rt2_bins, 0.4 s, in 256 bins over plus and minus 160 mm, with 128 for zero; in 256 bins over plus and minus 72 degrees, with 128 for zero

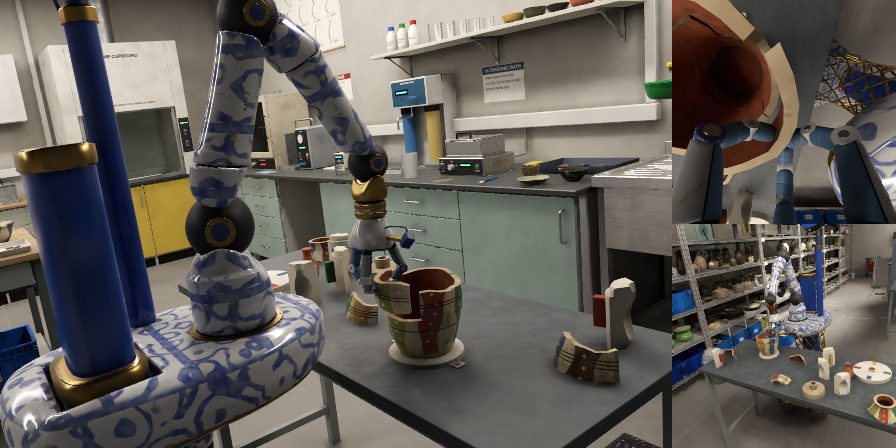R 332 -32 147, -5 4 -100, -92 38 6, 6, tips 0 -17 132, 5 6 130, -6 5 131. Base. Camera -279 -873 499, 53 82 -20, 82 -56 -13

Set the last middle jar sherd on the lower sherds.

0 133 126 122 127 127 132 255 128 128 128 128 128 128 128 128 128 128 128 128
